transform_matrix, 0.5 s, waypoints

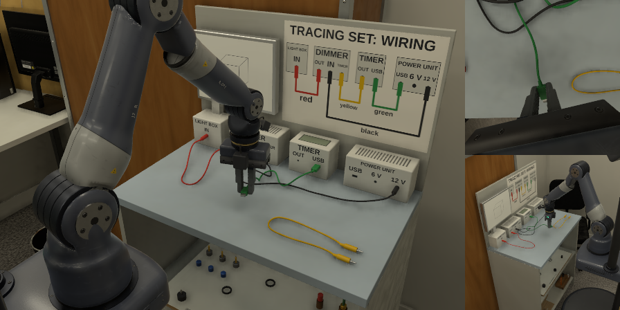R 470 -80 67, 0 0 -100, 27 -96 0, 16. Base. Camera -305 -578 663, 72 50 -48, 55 -83 -3
matrix: 0.964 0.267 0.002 0.470 0.267 -0.964 -0.001 -0.080 0.002 0.002 -1.000 0.067; gripper: 0.016
base: 0.000 0.000 0.000

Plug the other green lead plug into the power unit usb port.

matrix: 0.265 0.964 -0.003 0.529 0.964 -0.265 0.001 -0.149 0.000 -0.003 -1.000 0.077; gripper: 0.009
